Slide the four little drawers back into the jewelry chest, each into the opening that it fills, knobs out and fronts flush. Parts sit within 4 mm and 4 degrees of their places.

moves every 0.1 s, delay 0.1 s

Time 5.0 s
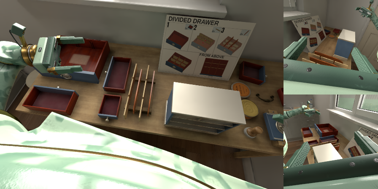C562 R582569285418507557553471580110e601602198 L452584331599507512512508401110e391595254 E519562

hold
L500499500
L501498501499500499500
L503495502497500497500
L505492503495499495500e499499503
L506488505493499493500e497498504
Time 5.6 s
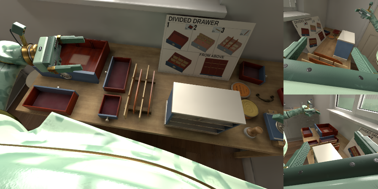C562 R582569285418507557553471580110e601602198 L453583332599504512512504401110e391595255 E519562

L507485506490499491500e499498506
L508483508487499489500e500499507
L509480509485500488500e499499509
L509477511482500486500e499498510
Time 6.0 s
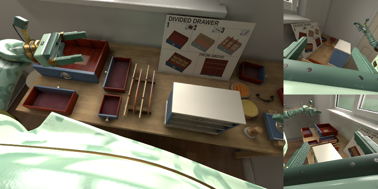C562 R582569285418507557553471580110e601602198 L456577334599494513513488402110e390594257 E519562

L509475514479500484500e500498511
L508475515476501482500e500497512
L507474517473502480500e499497512
L506474520469503480500e499496513
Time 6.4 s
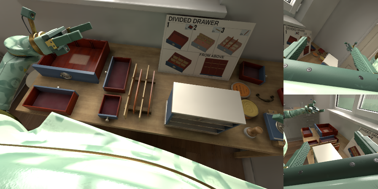C562 R582569285418507557553471580110e600602198 L460565341595473518502450413110e389593264 E519562

L505476523466505479500e499496514
L504479526462506477500e499495515
L503484530458507476500e499495514
L502490532456508475500e499493514
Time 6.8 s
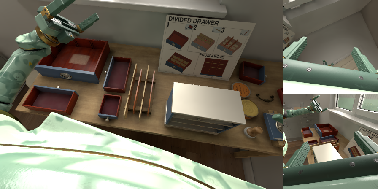C562 R582569285418507557553471580110e600602198 L463555352585456530473416453110e389590271 E519562

L502497534453509475500
L503504536450510475500
L504513536447510474500
L505523534444509473500
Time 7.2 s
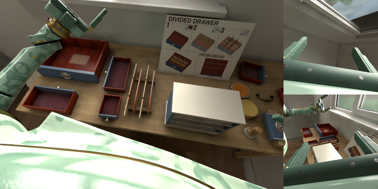C562 R582569285418507557553471580110e600602198 L464554366575455549442420515110e388587276 E519562

L507533530442508473500
L508542525440506474500
L508550519439504475500
L508556510438502476500
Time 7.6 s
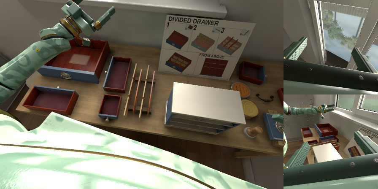C562 R582569285418507557553471580110e600602198 L468571380568484572428501569110e387581284 E519562

L507561500437498478500
L504564490438495482500e496486511
L500564481441493490500e496482513
L494560474448494502500e497482514
